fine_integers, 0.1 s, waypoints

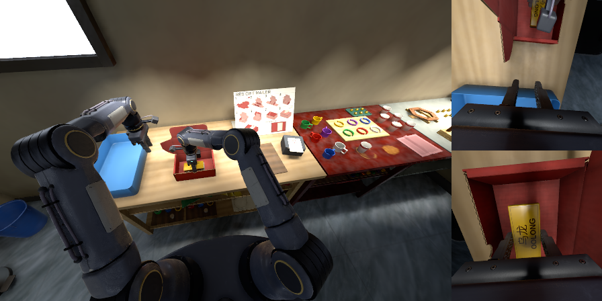R 568 88 49, 0 0 -100, 100 1 0, 52. L 594 284 203, 0 -5 -100, -100 -1 0, 30. Base. Head -9 49. Camera 52 -10 742, 65 -10 -75, -15 -99 0
56836,8790,4883,-22102,-22322,-73,5156,59387,28370,20311,21998,-21878,515,3022,0,0,0,-1505,8495

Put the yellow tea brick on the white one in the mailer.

56833,8639,5033,-22101,-22315,-85,4756,59375,28371,20325,22062,-21819,540,3022,13,-45,-4,-1503,8496
